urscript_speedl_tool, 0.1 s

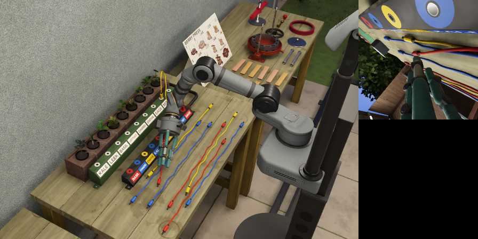R -24 1365 1279, -14 52 -85, 7 86 51, 28. Base. Camera 1417, 2 66 76, 100 -3 0

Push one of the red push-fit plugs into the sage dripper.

speedl(in_tool([0.004, 0.002, 0.031, 0.05, 0.03, 0.07]), a=5)
rq_move(200)
set_base([0.000, 0.000, 0.00])
